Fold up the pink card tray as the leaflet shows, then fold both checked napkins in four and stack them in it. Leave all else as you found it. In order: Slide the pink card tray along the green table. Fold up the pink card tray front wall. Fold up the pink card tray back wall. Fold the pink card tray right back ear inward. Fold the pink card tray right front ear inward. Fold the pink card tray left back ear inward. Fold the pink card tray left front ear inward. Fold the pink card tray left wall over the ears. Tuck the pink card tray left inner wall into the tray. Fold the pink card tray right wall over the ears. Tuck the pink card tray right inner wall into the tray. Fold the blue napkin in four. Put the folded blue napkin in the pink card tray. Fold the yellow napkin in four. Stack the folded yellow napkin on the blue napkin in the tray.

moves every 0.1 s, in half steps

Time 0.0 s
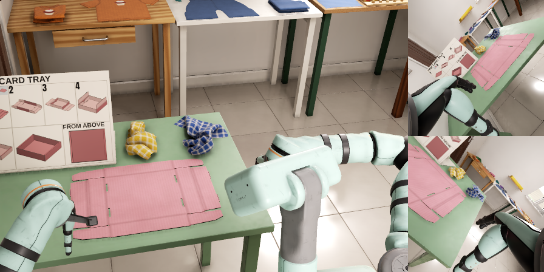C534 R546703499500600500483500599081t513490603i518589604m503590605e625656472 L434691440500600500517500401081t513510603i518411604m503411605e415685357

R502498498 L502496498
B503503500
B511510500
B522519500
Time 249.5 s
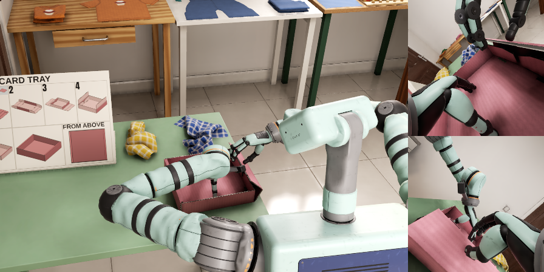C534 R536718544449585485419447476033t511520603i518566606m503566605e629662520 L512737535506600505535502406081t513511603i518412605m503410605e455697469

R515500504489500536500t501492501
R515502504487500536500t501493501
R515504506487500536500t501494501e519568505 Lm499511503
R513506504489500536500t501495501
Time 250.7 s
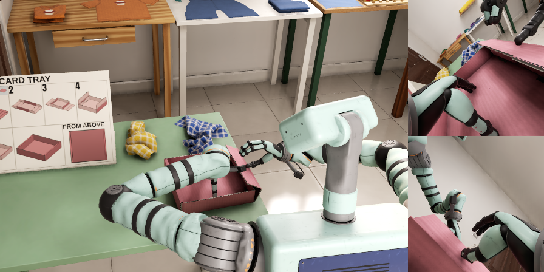C534 R540718545411538474463408489040t513514605i518566606m503566605e638694520 L512737535506600505535502406081t513511603i518412605m503410605e455697469

R494506497
Rt500494500
Rt500493501
R496502499
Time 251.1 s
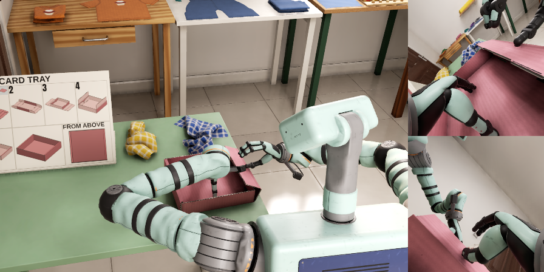C534 R539719545411538474464408489038t513515604i518566606m503566605e637694520 L512737535506600505535502406081t513511603i518412605m503410605e455697469

R502500500t500492501
R512496502t499492501
R519494505t499492501 Lm499511503
R521492505
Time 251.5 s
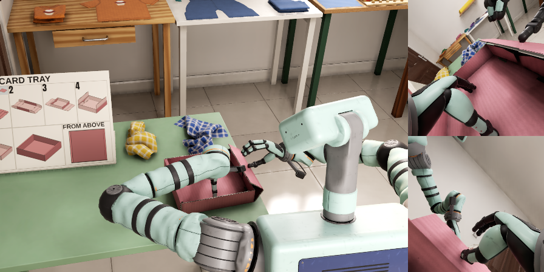C534 R542718546411538475463408489042t513511605i518566606m503566605e639693520 L512737535506600505535502406081t513511603i518412605m503410605e455697469

R519496505
R517502506
R517506506t500500499
R517508506t500504499
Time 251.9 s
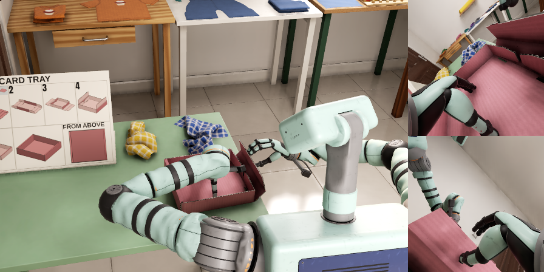C534 R546718547411538474463408489047t512507605i518566606m503566605e642693520 L512737535506600505535502406081t513511603i518412605m503410605e455697469

R513506504t500505500
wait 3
Rt500501500
hold
R498498498
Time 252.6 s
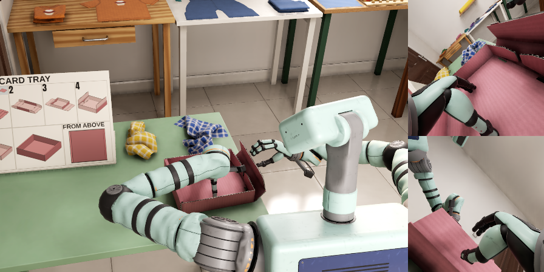C534 R548719547411538474463408489041t512512605i518566606m503566605e643694520 L512737535506600505535502406081t513511603i518412605m503410605e455697469

hold
R498498500
Lm500511503
hold
R500500500
R505506503500500498500
R509510505499500496500
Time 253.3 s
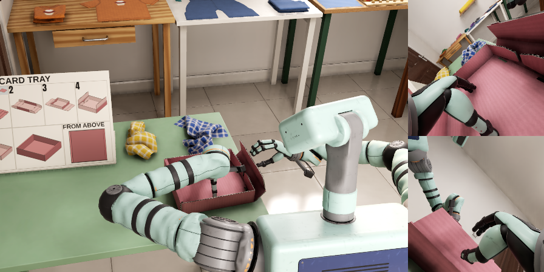C534 R549719548412539474463408489041t512512605i518566606m503566605e643694520 L512737535506600505535502406081t513511603i518412605m504410605e455697469

R511510505501500496500
R511510507501500496500 Lm499511502
R507514505501500494500
R502518502501500494500
